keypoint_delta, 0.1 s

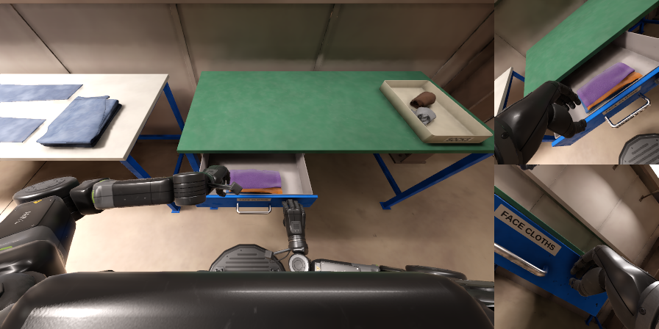R 159 666 250, 0 64 77, 0 -77 64, 6, tips 15 36 124, 21 57 125, 4 57 125, -13 58 122, -28 60 110. L -80 533 270, 12 99 -2, -12 0 -99, 32, tips 15 -23 124, 21 -70 125, 4 -70 125, -13 -71 122, -27 -73 109. Base. Head 0 54. Camera 1415, 0 82 57, 100 0 0

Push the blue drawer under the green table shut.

R500499505500504496500497502t500500500i500500500m500504502r500501500l500500500 L500500500501500504499500495t500500500i500500500l500500500 B500500500
